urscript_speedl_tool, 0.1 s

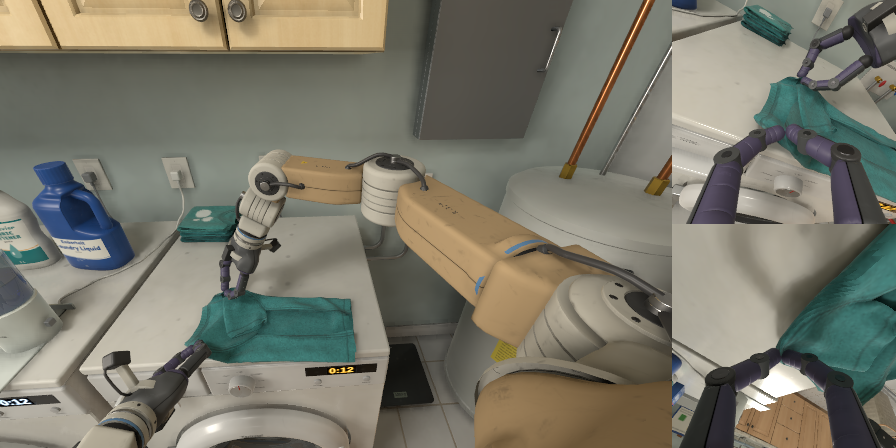R -243 444 436, -46 89 -5, 59 26 -77, 0, tips 0 -11 144, 0 5 143. L -257 448 294, -2 39 92, 88 -44 21, 0, tips 0 10 144, 0 -7 144. Base. Head -45 31. Camera 499, 0 52 85, 100 0 0

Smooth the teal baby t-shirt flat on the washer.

speedl(in_tool([0.000, -0.007, 0.002, 0.00, 0.00, 0.00]), a=5) # right
rq_move(255) # right
set_thumb([0.000, 0.000, 0.000]) # right
set_index([0.000, 0.000, 0.000]) # right
speedl(in_tool([0.006, -0.004, 0.001, 0.00, 0.00, 0.00]), a=5) # left
rq_move(255) # left
set_thumb([0.000, 0.000, 0.000]) # left
set_index([0.000, 0.000, 0.000]) # left
set_base([0.000, 0.000, 0.00])
set_head([0.00, 0.00])
